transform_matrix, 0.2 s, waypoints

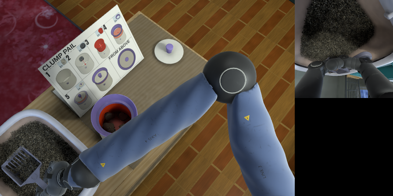R 773 170 146, 43 43 -79, -70 72 1, 0, tips 0 -3 165, 15 -23 121, -15 32 178. Base. Camera 444 -27 1173, 30 -26 -92, -65 -76 0
matrix: -0.574 -0.695 0.432 0.773 -0.547 0.719 0.429 0.170 -0.609 0.010 -0.793 0.146; gripper: 0.000; thumb: 0.000 -0.003 0.165; index: 0.015 -0.023 0.121; middle: -0.015 0.032 0.178
base: 0.000 0.000 0.000

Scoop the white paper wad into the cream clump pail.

matrix: -0.600 -0.694 0.397 0.776 -0.553 0.719 0.422 0.129 -0.578 0.034 -0.815 0.147; thumb: 0.000 0.003 0.162; index: 0.015 -0.029 0.116; middle: -0.015 0.015 0.173
base: 0.000 0.001 0.001
